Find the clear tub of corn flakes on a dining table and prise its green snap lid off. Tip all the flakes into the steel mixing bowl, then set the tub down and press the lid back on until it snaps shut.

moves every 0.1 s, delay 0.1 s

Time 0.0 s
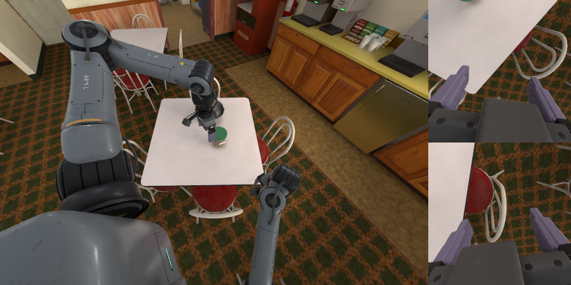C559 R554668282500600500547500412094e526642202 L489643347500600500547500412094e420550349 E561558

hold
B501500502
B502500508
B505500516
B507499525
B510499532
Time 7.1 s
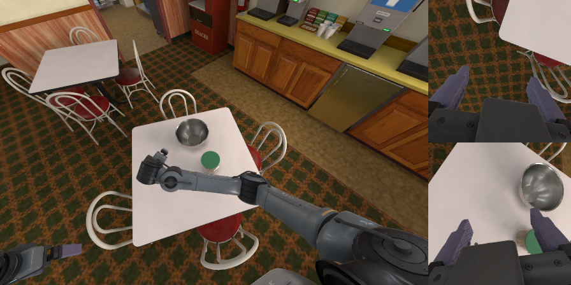C560 R430663320475577559555461574094e532634276 L380642226500600500590500544094e375549157 E474560

R482501524520471497500e515481530
R486507521518470495500e517479529
R495514521514470494500e518477529
R504518522508473494500e520474529
R513520526501480497500e520472527
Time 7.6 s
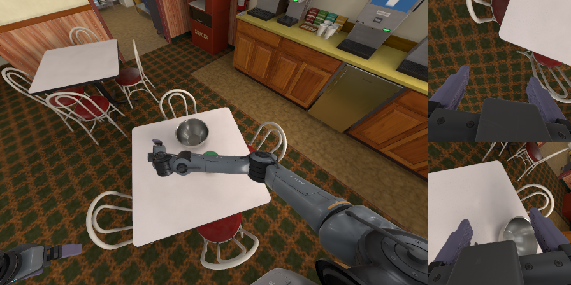C560 R423666333447560559508433574094e541622293 L380642226500600500590500544094e375549157 E474560

R522518531492489502500e520471525
R530514536483497505500e521471523
R536509538477504507500e520470521
R539503537473510507500e520471517
R544499535471513506500e519471515
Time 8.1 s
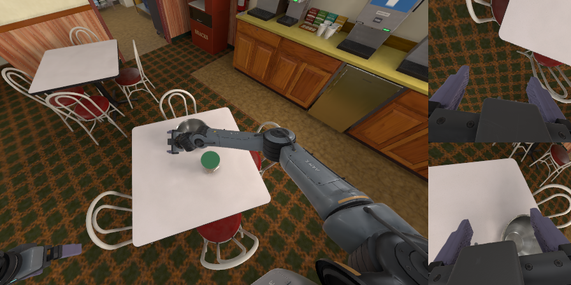C560 R438674351437567538505455589094e552607306 L380642226500600500590500544094e375549157 E474560

R549496533470513505500e521472513
R553493529473511504500e524473511
R553492522478505502500e524476508
R551493514484496502500e523481505
R548493507491488503500e524485503
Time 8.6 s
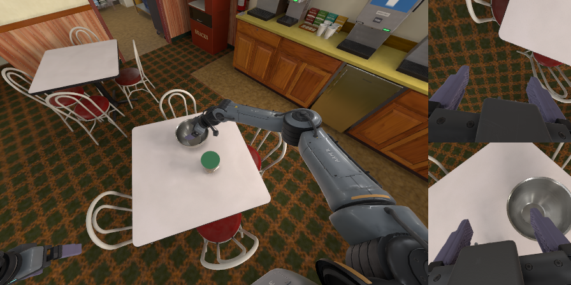C560 R466671367436575514523502597094e564592312 L380642227500600500590500544094e375549157 E474560

R547493501496483504500e524487502
R546492498499482506500e525489501
R544491496500482507500e523490499
R543490494500483507500
R541488494500485508500
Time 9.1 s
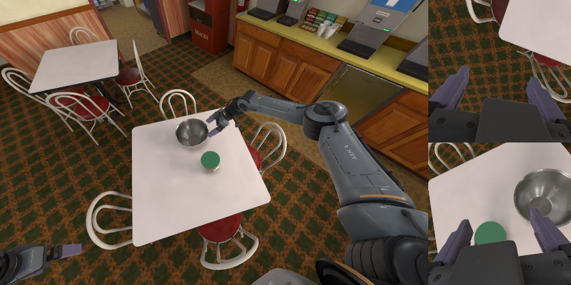C560 R492666367429569488491507599094e578585313 L380642226500600500590500544094e375549157 E474560

R541488493499486508500
R538488493499488508500
R534487493500489508500
R531488493500491507500
R527489493500492506500
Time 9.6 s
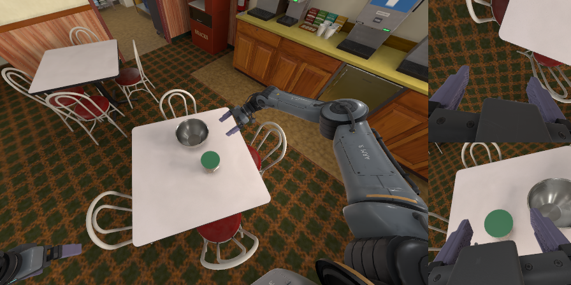C560 R513659363424558471467504594094e588582311 L380642226500600500590500544094e375549157 E474560

R523490494500493506500
R519492495500495505500
R515494496500496504500
R510495497
R505497498500499501500
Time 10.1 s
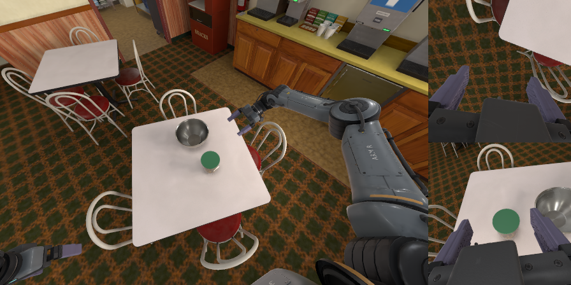C560 R524655360422551463457500590094e594580310 L380642226500600500590500544094e375549157 E474560

hold
hold
R500500500
hold
hold
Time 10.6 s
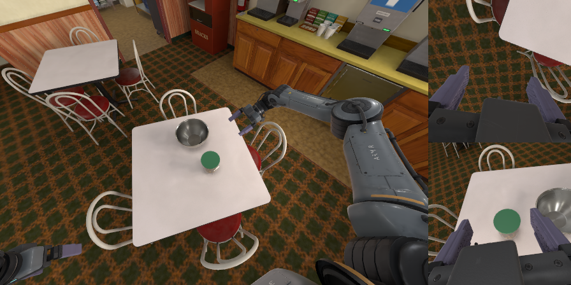C560 R525654359422550463457500590094e595579310 L380642226500600500590500544094e375549157 E474560

L500501500500499499500
L500502501502498498500
L500504503504495495500e500509491
L500507506505492492500e500510491
L500509509507490490500e500516488
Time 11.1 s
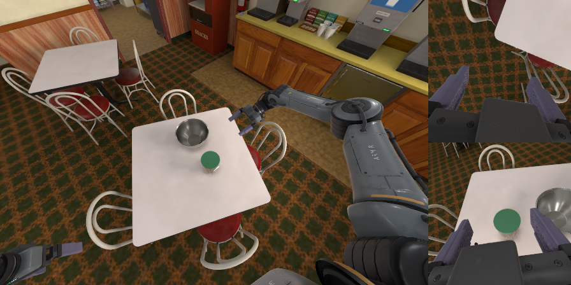C560 R525654359422550463457500590094e595579310 L380644227505600504587493549094e375552155 E474560

L501511512509488487500e500524484
L502513516511487484500e501528485
L503515520512486482500e501533485
L504515525514486480500e502540489
Re499498500 L505516532516487478500e502544492
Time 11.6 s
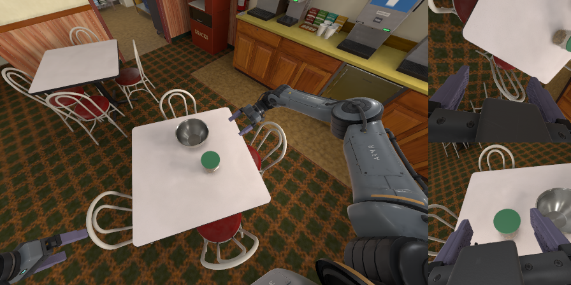C560 R525654359422550463457500590094e595579310 L381651236530591527566459563094e375565148 E474560

L507518536516488478500e504548498
L512517546518488476500e504553505
L516516548518490476500e505549511
L519513551518493477500e505548521
L524511554517496479500e506546529
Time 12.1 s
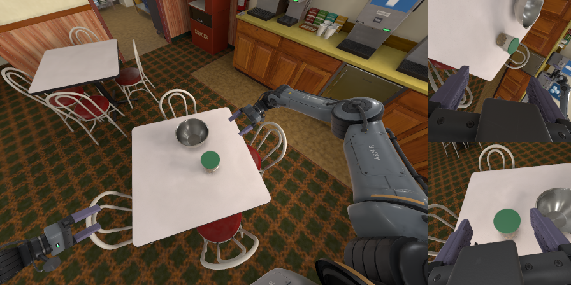C560 R525654359422550463457500590094e595579310 L387659259556558560526419553094e377591149 E474560

L530509556517499481500e507543537
L535505557516501482500e509538543
L539501557515503485500e510532548
L543497554514506488500e511525550
L545494550513507490500e511518552
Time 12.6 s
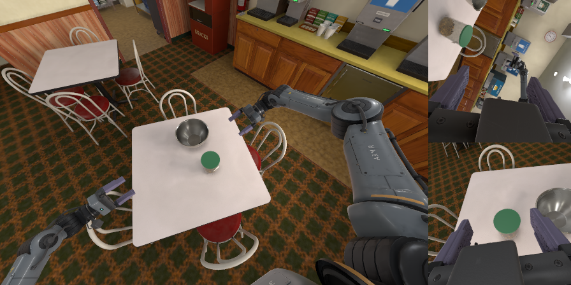C560 R525654359422550463457500590094e595579310 L407662290570516569496404526094e382613171 E474560

L545490545512508493500e512512551
L544488540512509496500e513506549
L541488534511510498500e513501546
L538488528509510499500e512498542
L533487523508509500500e511495536
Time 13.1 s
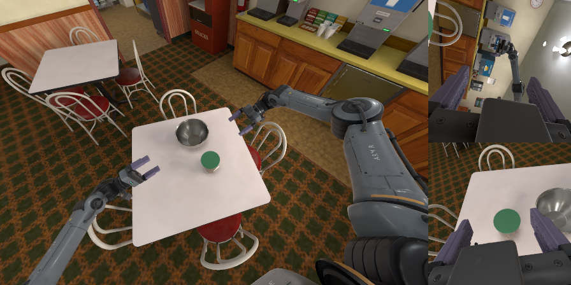C560 R525654359422550463457500590094e595579310 L431656312583494556488401506094e389619199 E474560

L528488518507507501500e510494529
L522491513505506502500
L516494509504505502500
L510495506503503501500
L505498503
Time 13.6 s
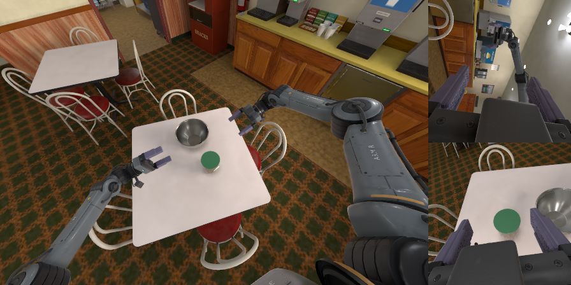C560 R525654359422550463457500590094e595579310 L444651320589490544491401496094e394616215 E474560

L502500500500501500500
hold
hold
hold
R500501500 L499501500
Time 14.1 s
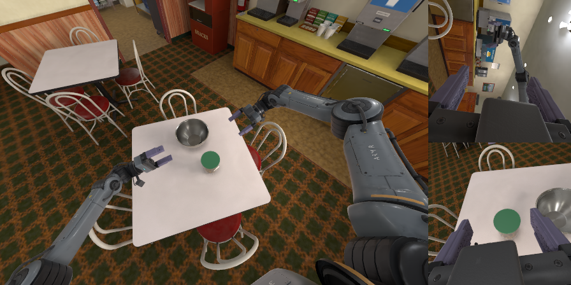C560 R525654359422550463457500590094e595579310 L445651321590490543491401495094e395616216 E474560

R500503500e499504500 L499503500e499503499
R500507500e499508500 L500507500e499507499
R500512500e500511500 L500512500e499512499
R500515500e500515500 L500515500e499515500
R500519500e500518500 L500518500e500519499
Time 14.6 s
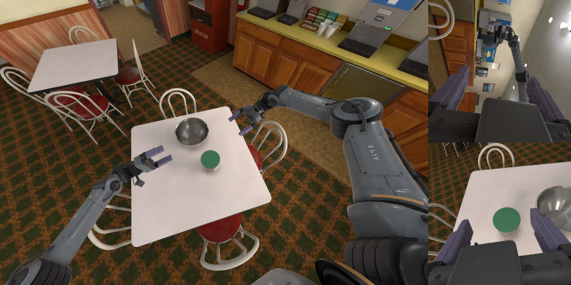C560 R525654360422550463457500590094e594578310 L445651321590490543491401495094e395615216 E474560

R500522500e499521500 L500522500e501521500
R500525499e498523500 L501526500e502522501
R500524500e499522500 L500524500e502522501
R500522500e499521500 L500522500e501521500
R500520500e499520500 L500520500e500520500
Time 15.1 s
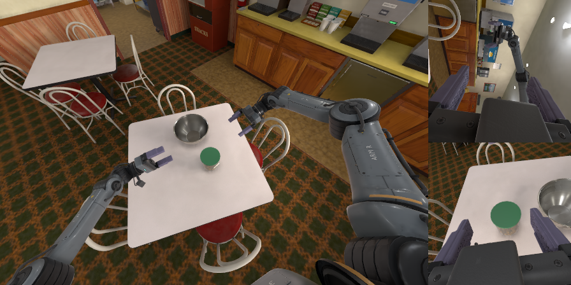C560 R525656359422550463457500590094e594579310 L445652321590489543490401495094e396615217 E474560

R500519500e500519500 L500519500e499519499
R500519500e500519500 L500519500e499520499
R500520500e500520500 L500520500e500521500
R501520500e500520500 L500519500e500520500
R501519500e500519500 L500519500e499519499
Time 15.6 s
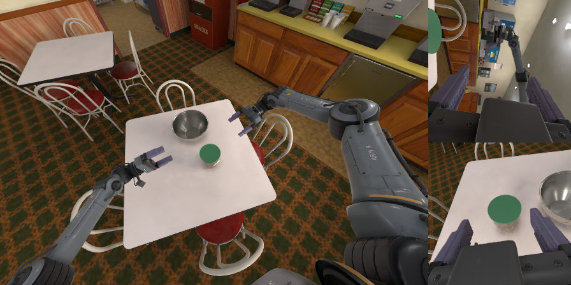C560 R525656359422550463457500590094e594579310 L445652321590490543491401496094e396615217 E474560

R500520500e500519500 L500520500e500520500
R499520500e500519500 L500520500e500520500
R500519500e500519500 L500519500e499520499
R500520500e500520500 L500520500e499520500
R500520500e500520500 L500520500e500520500
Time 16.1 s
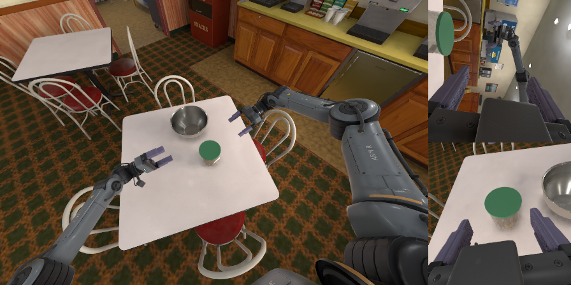C560 R525656359422550463457500590094e594579310 L445652321590490543491401495094e396615217 E474560

R500519500e500519500 L500519500e500520500
R500520500e500520500 L500520500e500520500
R500520500e500520500 L500520500e500520500
R500520500e500520500 L500520500e500520500
R500520500e500520500 L500520500e500520500
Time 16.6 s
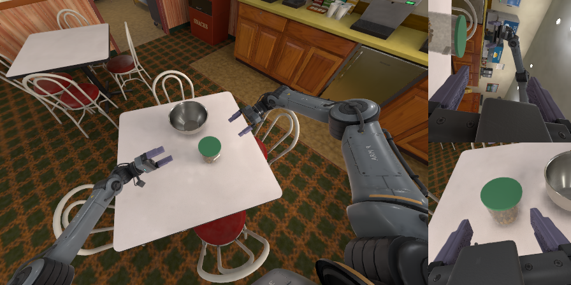C560 R525656359422550463457500590094e594579310 L445652321590490543491401496094e396615217 E474560

R500520500e500520500 L500520500e500520500
R500520500e500519500 L500520500e500520500
R500519500e500519500 L500519500e499519499
R500520500e500520500 L500520500e500520500
R500520500e500520500 L500520500e500520500
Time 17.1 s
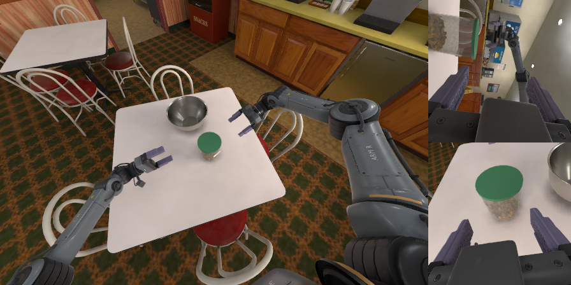C560 R525656359422550463457500590094e594579310 L445652321590490543491401496094e396615217 E474560

R500519500e500519500 L500519500e500520500
R500519500e500519500 L500519500e499520499
R500519500e501519500 L500519500e499520499
R500516500e501517500 L500516500e498519498
R500512500e502514500 L500512500e497516498
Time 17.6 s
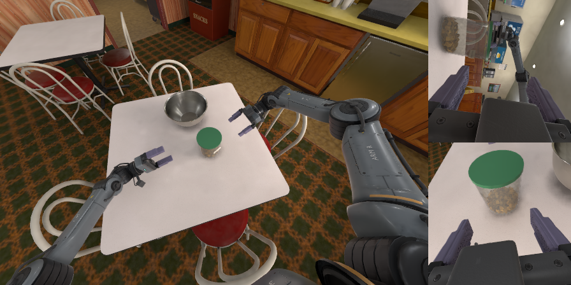C560 R525655359422550463457500590094e594579310 L445652321590490543491401496094e396615217 E474560

R500508500e501509500 L500508501e498510499
R500504500e500504500 L500504501
Re499501500
L500501500
R500501500
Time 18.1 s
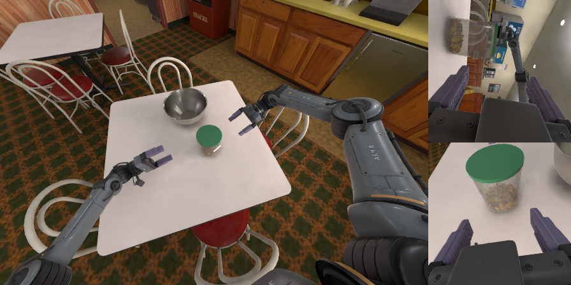C560 R525654359422550463457500590094e595579310 L445651321590490543491401495094e395615216 E474560

hold
R500501500500500500493 L500500500500500500460
R499501500 L503501501500500500460
R497502499 L507502504500500500460
R494504497 L515504508
